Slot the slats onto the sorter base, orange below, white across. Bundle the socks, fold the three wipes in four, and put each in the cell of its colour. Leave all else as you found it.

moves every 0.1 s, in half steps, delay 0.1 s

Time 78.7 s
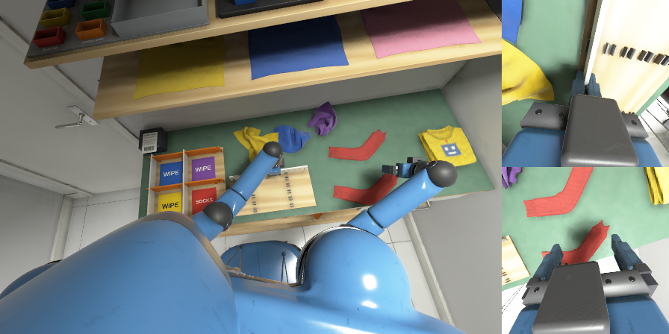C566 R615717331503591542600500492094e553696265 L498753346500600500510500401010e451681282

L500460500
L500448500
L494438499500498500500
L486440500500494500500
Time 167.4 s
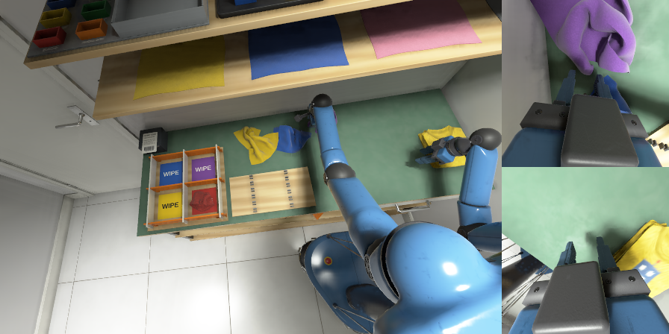C566 R651738351471594519556501583042e664719268 L547751410497596526509526404038e552689315

L498520502
L497524504
L495524503
L495524503
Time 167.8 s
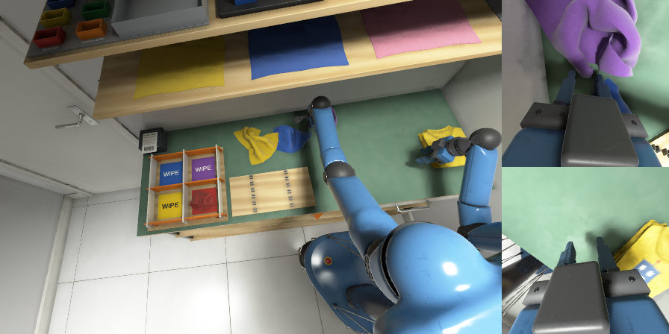C566 R651738351471594519556501583042e664719268 L546756411497597526509526404038e552687316

L497522504
L498512502
hold
hold
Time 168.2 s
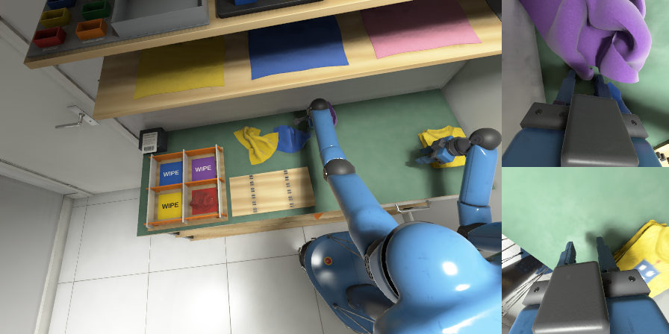C566 R651738351471594519556501583042e664719268 L546758411497596526509526404038e552686318

hold
L500500500
hold
L500502500
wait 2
L500502500
L500502500500500500493
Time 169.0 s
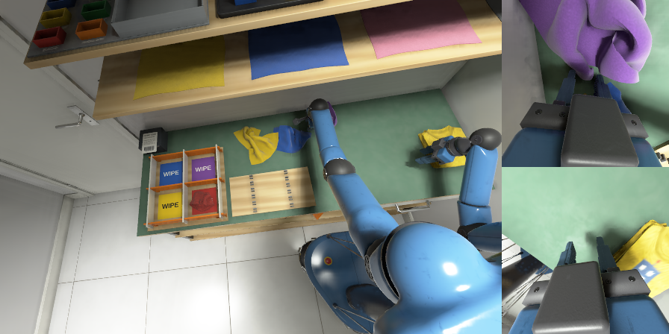C566 R651738351471594519556501583042e664719268 L546759411497596526509526404038e552685318

L500504498
L500504498500500500485
L500502498
L500502498500500500490
